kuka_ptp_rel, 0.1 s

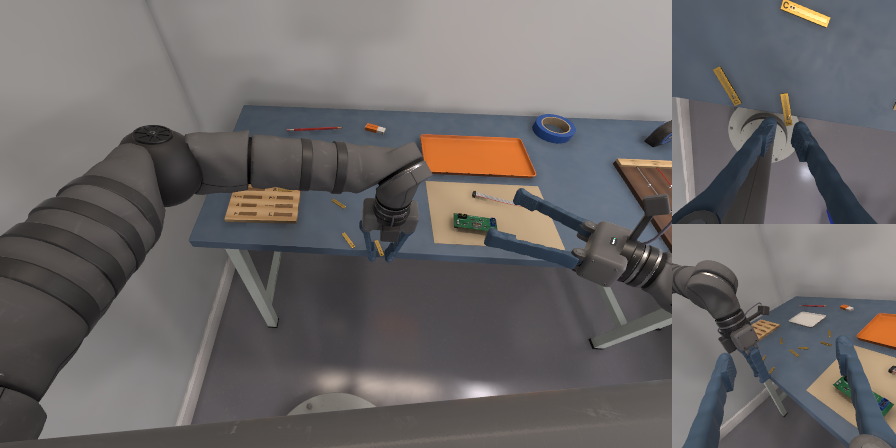R joints -45 46 35 127 137 -48 129, 393 -332 187, 69 70 -18, 69 -71 -14, 124. L joints 79 -3 -101 84 -128 94 52, 434 -134 21, 0 0 -100, -15 -99 0, 20. Camera 93 -6 617, 58 -5 -81, -8 -100 0

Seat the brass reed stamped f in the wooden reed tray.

L: PTP_REL {A1 0.56, A2 0.75, A3 -0.27, A4 1.74, A5 -2.12, A6 -0.36, A7 3.10}
L: GRIP(0.0)
